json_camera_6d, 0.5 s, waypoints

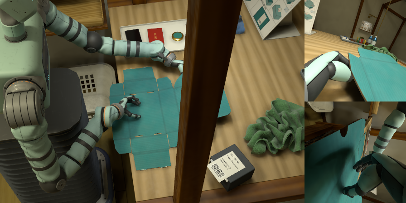R -61 34 1576, 77 29 57, -9 -83 55, 49, tips 10 8 104, 16 69 105, 3 70 105. L 163 -90 1646, 28 94 -22, -96 27 -6, 0, tips 11 -45 101, 17 -34 102, 5 -46 105. Base. Camera 2082, -1 -61 -79
{"right": {"position": [-0.061, 0.034, 1.576], "rotation": [-0.636, 0.474, 0.609, -0.092, -0.830, 0.550], "gripper": 0.049, "thumb": [0.010, 0.008, 0.104], "index": [0.016, 0.069, 0.105], "middle": [0.003, 0.070, 0.105]}, "left": {"position": [0.163, -0.090, 1.646], "rotation": [0.001, -0.227, -0.974, -0.960, 0.272, -0.065], "gripper": 0.000, "thumb": [0.011, -0.045, 0.101], "index": [0.017, -0.034, 0.102], "middle": [0.005, -0.046, 0.105]}, "base": [0.000, 0.000, 0.000]}

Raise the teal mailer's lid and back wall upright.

{"right": {"position": [-0.060, 0.039, 1.581], "rotation": [-0.643, 0.477, 0.599, -0.095, -0.826, 0.556], "gripper": 0.048, "thumb": [0.020, 0.009, 0.104], "index": [0.021, 0.071, 0.105], "middle": [0.004, 0.071, 0.106]}, "left": {"position": [0.124, -0.077, 1.617], "rotation": [-0.267, -0.255, -0.929, -0.962, 0.127, 0.242], "gripper": 0.000, "thumb": [0.017, -0.068, 0.086], "index": [0.015, -0.021, 0.093], "middle": [0.004, -0.035, 0.099]}, "base": [0.000, 0.000, 0.000]}
